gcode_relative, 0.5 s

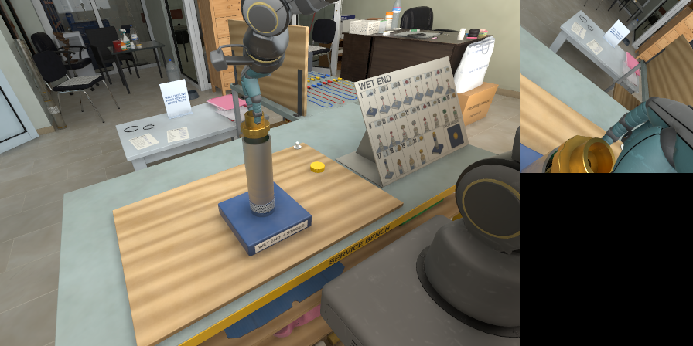R 446 133 1071, 0 0 -100, 96 -27 0, 19, tips 13 17 104, 13 61 105, 6 37 53. Base. Camera -7 364 1273, 74 -38 -56, -50 -86 -7

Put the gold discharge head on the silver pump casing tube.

G91 G1 X-0.3 Y0.3 Z-8.7 A0.0 B0.0 C0.0 S4.4
M100 (thumb) 1.0 0.7 -0.3
M100 (middle) 0.0 0.9 -1.0
